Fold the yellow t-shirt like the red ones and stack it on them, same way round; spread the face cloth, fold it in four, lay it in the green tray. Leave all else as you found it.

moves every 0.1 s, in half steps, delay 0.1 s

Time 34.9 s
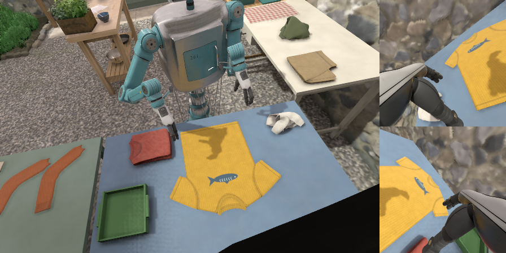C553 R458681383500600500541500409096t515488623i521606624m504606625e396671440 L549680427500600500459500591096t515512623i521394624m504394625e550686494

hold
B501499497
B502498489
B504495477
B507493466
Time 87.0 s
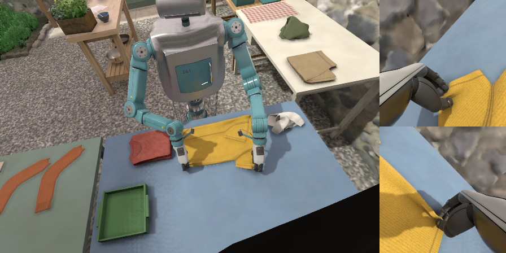C553 R469732360500600499515499401000t517543620i522557623m504555622e403684424 L558731353500600499498501600015t515469624i521439625m504439625e568682450

Rt502520491i498483493m500493498 L502510508t500495500i500505500m500505500
R500508504i497483493 L501510506t500495500i500506500m500505500
Rt502521490i497482493m501493498 Lt500495500i500506500m500505500
Rm501493497 Lt500495500i500506500m500505500
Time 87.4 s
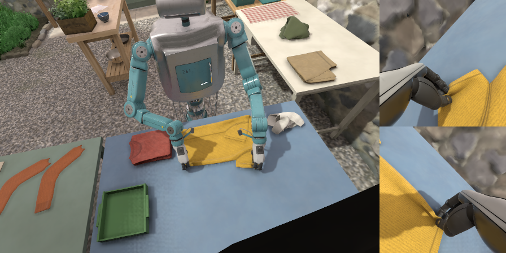C553 R469732360500600499515499401000t517543621i523556624m504554623e403684425 L558731354500600498498502600006t515465625i521444626m504444625e568683450

Rt502522489i496482492m501492497 Lt500494500i500507499m500505500
Rt502523489i494484493 Lt500494500i500507498m500505500
L501510502m500505500
Rt503524489m500492497 L501510502t501490496i499507497m500503498
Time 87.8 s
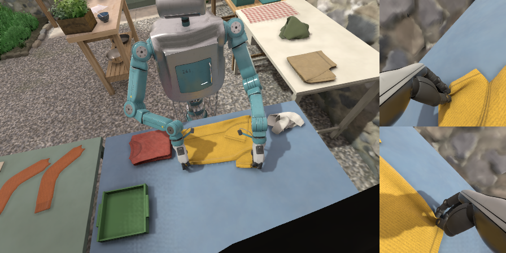C553 R469732360500600499515499401000t516543621i528551623m504553623e403684425 L558731354500600498498502600000t515462626i522449626m504449626e568683450

Lt503477491i497515494m500507496
Rm501491496 Lt504465483i496523489m501510493
Rt503525488i492486493m501490496 Lt506463481i498525487m501511493
Ri492485493
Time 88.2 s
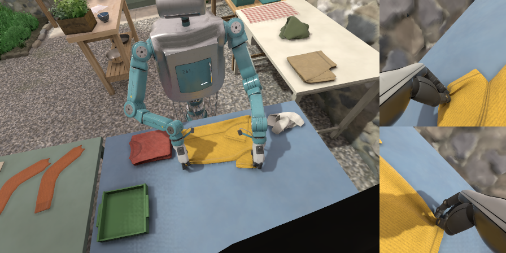C553 R469732360500600499515499401000t516544622i528551624m504553624e403684425 L558731354500600499498501600000t514461625i519450625m505450625e568683450

Lt506464482
Ri494482491
Ri500479490m501489495 Li496520489
Rt507525487
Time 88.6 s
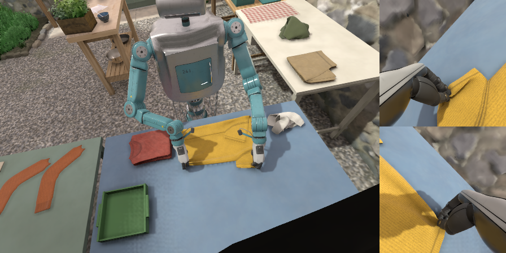C553 R469731360500600499515499401000t513544622i521554625m503554625e403684425 L558731354500600499498501600000t513459624i522453624m507449625e568683450

hold
Rt506526487
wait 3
R497504504 L500490509500500500500
R497496508501498502500 L497472517497500499500
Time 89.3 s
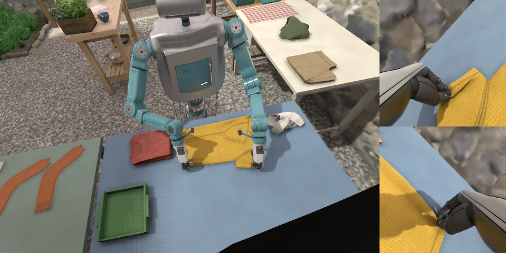C553 R469731360500600499515499401000t513543622i522553625m502554625e403684425 L558731355500600499498501600000t513459624i522454624m507448625e568683450

R496488511498498501500m502488494 L497460521496498500500
R496484511496500500500 L496456524496496500500m498514493
R498482510t506527486 L496460527496496500500
R500484509496500500500 L496462529496496500500
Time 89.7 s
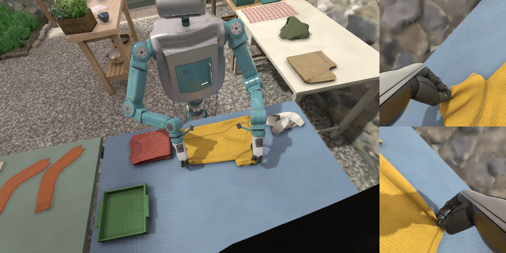C553 R468729362500600498516498401000t513543622i522553625m502553625e401684425 L558723359500600495496505600000t512458624i522455624m505448626e571685455

R499484512495500498500i497479489 L496464531496496500500
R498486514495500498500 L495464534495496498500
R496486513495500498500 L493468535495496498500
R498488514493500499500 L494472537496496500500
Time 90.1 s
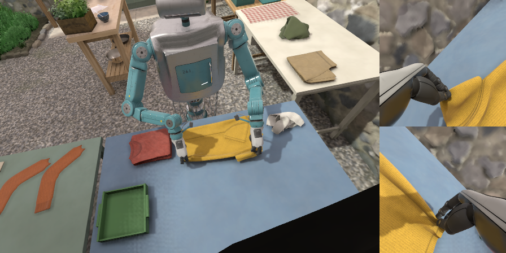C553 R468725365501600494516494401000t513544622i523553625m502553625e399684427 L556715366501600491493509599000t512455623i521457623m502447626e573687461

R498488514493500499500i497479490 L494476537494494501500
R497490517494500501500 L493478539494494501500
R496490515494500501500 L494480541493494499500
R498492514495500498500i498478489 L494484541495494498500
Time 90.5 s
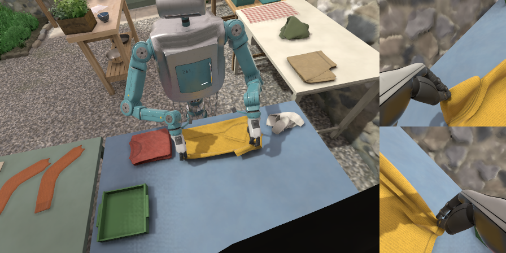C553 R468723368501599489516489402000t512543622i521553625m502552625e397685429 L555709374501599486489514598000t512455623i521457623m502447626e575690468

R497494517494500496500 L492490542495494498500
R497494517493500499500 L493494539493496499500
L496496524
Rt506528486
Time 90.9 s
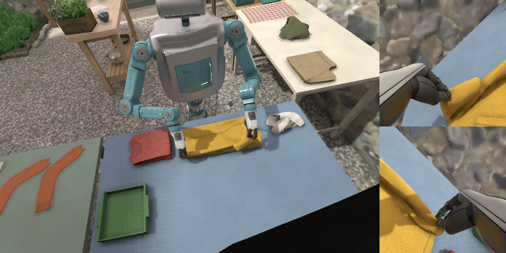C553 R467721371502599484516484403000t513543622i522553625m502552625e395685432 L554707383503598481485519597000t512455623i521457623m502447626e575693476

L500500500
hold
Rm503488494
hold
